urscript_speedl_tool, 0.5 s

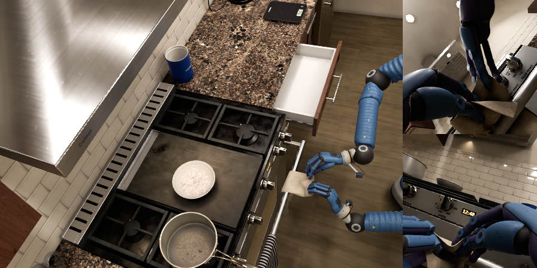R 233 1507 846, -72 62 -30, -69 -66 30, 0, tips 15 40 143, 28 43 143, 6 48 144, -10 42 137. L 214 1535 793, -86 16 48, 1 96 -29, 0, tips 17 -39 144, 23 -47 143, 5 -41 142, -10 -38 136. Camera 2310, -14 79 60, 99 17 0

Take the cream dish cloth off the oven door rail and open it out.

speedl(in_tool([0.007, -0.045, -0.011, -0.05, 0.00, -0.04]), a=5) # right
rq_move(255) # right
set_thumb([0.000, 0.000, 0.000]) # right
set_index([-0.001, 0.001, 0.000]) # right
set_middle([0.000, 0.000, 0.000]) # right
set_ring([0.000, 0.000, 0.000]) # right
speedl(in_tool([0.012, 0.023, -0.030, 0.08, -0.01, -0.07]), a=5) # left
rq_move(255) # left
set_thumb([0.000, 0.000, 0.000]) # left
set_index([0.000, 0.000, 0.000]) # left
set_middle([0.000, 0.000, 0.000]) # left
set_ring([0.000, 0.000, 0.000]) # left
